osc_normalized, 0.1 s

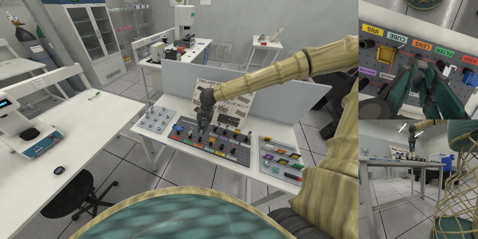R 583 -203 1001, 0 0 -100, 51 86 0, 15. Base. Camera 131 -10 1557, 70 -8 -71, -12 -99 0

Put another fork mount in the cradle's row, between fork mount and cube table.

[-0.002, -0.001, -0.006, 0.000, 0.000, 0.000, 1.00, 0.000, 0.000, 0.000]
